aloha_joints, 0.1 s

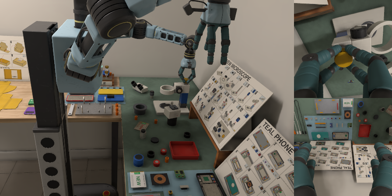R joints 160 43 -140 73 -49 110 105, 442 -358 1341, 0 0 -100, 0 100 0, 112, tips 19 -66 131, 19 66 131, -19 66 131, -19 -66 131. L joints 90 36 -97 65 -88 83 -164, 595 252 997, 2 1 -100, -97 22 -1, 5, tips 19 11 130, 19 -10 130, -19 -12 131, -19 13 130. Torso joints 761. Base. Camera 170 -1008 1530, 14 88 -46, 99 -12 7
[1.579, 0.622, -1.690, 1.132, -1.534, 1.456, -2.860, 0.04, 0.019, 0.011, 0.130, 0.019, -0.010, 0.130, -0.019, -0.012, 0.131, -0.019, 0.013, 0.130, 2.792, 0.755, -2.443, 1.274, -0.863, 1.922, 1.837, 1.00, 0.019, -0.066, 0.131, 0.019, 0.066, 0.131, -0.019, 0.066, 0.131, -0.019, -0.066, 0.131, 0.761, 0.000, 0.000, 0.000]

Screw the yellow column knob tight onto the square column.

[1.581, 0.621, -1.689, 1.130, -1.532, 1.461, -2.853, 0.00, 0.018, 0.003, 0.127, 0.019, 0.005, 0.123, -0.019, 0.004, 0.124, -0.019, -0.003, 0.123, 2.793, 0.756, -2.443, 1.275, -0.863, 1.922, 1.838, 1.00, 0.019, -0.066, 0.131, 0.019, 0.066, 0.131, -0.019, 0.066, 0.131, -0.019, -0.066, 0.131, 0.761, 0.000, 0.000, 0.000]
